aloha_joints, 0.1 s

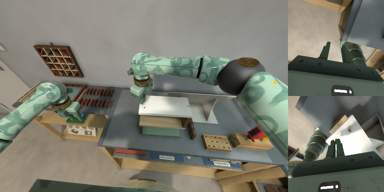R joints 93 1 -99 73 123 -98 43, 462 44 330, 1 0 -100, 86 -52 1, 6. L joints 18 55 -17 106 102 -125 67, 386 404 237, 1 0 -100, 0 -100 0, 36. Torso joints 493. Base. Head 5 46. Camera 106 7 732, 70 6 -72, 8 -100 0
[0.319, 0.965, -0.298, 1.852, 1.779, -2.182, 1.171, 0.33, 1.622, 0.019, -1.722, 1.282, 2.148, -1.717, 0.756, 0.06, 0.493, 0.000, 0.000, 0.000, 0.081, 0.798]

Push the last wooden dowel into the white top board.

[0.320, 0.965, -0.298, 1.853, 1.779, -2.182, 1.172, 0.33, 1.618, 0.032, -1.724, 1.304, 2.140, -1.712, 0.754, 0.00, 0.493, 0.000, 0.000, 0.000, 0.081, 0.798]
